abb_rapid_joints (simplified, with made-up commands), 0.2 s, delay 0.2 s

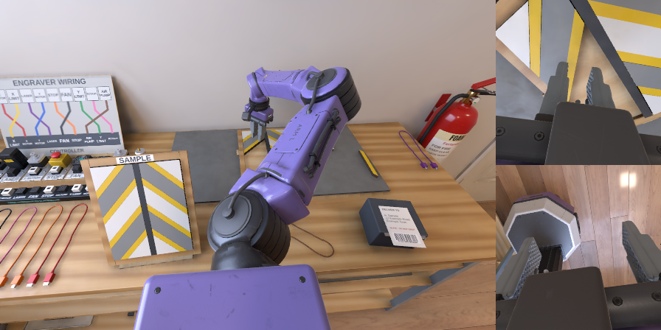R joints 169 -16 -18 130 40 -55 -19, 372 -312 148, 1 0 -100, 0 -100 0, 94. L joints 119 43 -82 77 85 -82 -44, 138 767 66, 1 0 -100, 71 -70 1, 24. Torso joints 634. Base. Head 86 45. Camera 49 81 593, 5 71 -71, 100 -7 1
T_ROB_R: MoveAbsJ [169.5,-15.7,-18.3,130.0,39.5,-55.2,-18.7], v10, fine, tool0;
T_ROB_R: g_MoveTo 94.0;
T_ROB_L: MoveAbsJ [119.0,42.6,-82.0,77.1,84.8,-82.0,-43.9], v10, fine, tool0;
T_ROB_L: g_MoveTo 23.9;
Set_torso [634.2];
Set_base [0.0,0.0,0.0];
Set_head [86.0,45.0];

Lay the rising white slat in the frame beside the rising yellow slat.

T_ROB_R: MoveAbsJ [169.9,-15.7,-18.3,130.3,39.5,-55.2,-18.8], v300, fine, tool0;
T_ROB_L: MoveAbsJ [119.1,42.6,-82.1,77.2,84.9,-82.0,-44.1], v300, fine, tool0;
Set_base [88.1,0.1,0.1];
Set_head [85.9,45.0];
